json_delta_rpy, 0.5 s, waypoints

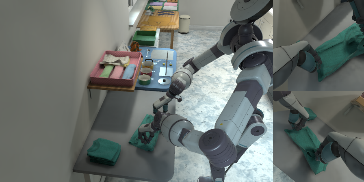R 490 30 841, -7 2 -100, 98 18 -6, 0, tips 20 47 154, 30 63 155, 5 61 155. L 561 224 795, -6 2 -100, -96 29 7, 0, tips 20 -52 152, 31 -65 155, 6 -64 154. Base. Camera 456 1285 1892, 13 -82 -56, -99 -15 -1

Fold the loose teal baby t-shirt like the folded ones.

{"right": {"position": {"x": 28.3, "y": -9.1, "z": -8.8}, "rotation": {"roll": -0.1, "pitch": 0.8, "yaw": 0.9}, "thumb": {"thumb_x": 4.6, "thumb_y": 35.5, "thumb_z": -14.9}, "index": {"index_x": -1.3, "index_y": -23.6, "index_z": -10.6}, "middle": {"middle_x": 1.6, "middle_y": -10.5, "middle_z": -5.6}}, "left": {"position": {"x": 8.4, "y": -2.2, "z": -3.3}, "rotation": {"roll": 0.4, "pitch": 1.1, "yaw": 0.0}, "thumb": {"thumb_x": 1.0, "thumb_y": -2.9, "thumb_z": -0.1}, "index": {"index_x": 0.2, "index_y": 1.6, "index_z": -0.5}, "middle": {"middle_x": 0.2, "middle_y": 0.2, "middle_z": -0.1}}, "base": {"forward": 0.1, "left": 0.0, "turn_left": 0.0}}
